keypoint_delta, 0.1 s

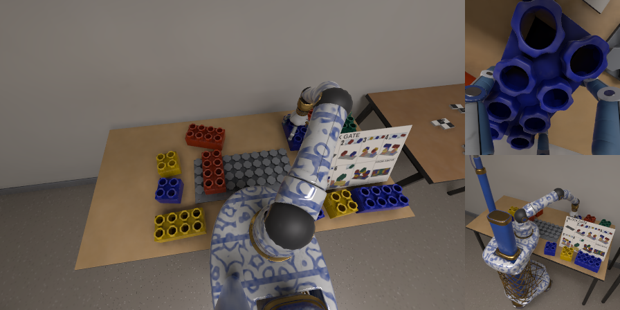R 341 806 624, 1 100 0, -99 1 -11, 122, tips 0 -78 146, 52 35 146, -56 35 147. Base. Head -8 60. Camera 859, 0 87 50, 100 0 0

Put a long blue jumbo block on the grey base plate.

R500500500482501498518501502t500517504i483483500m512488501 B500500500
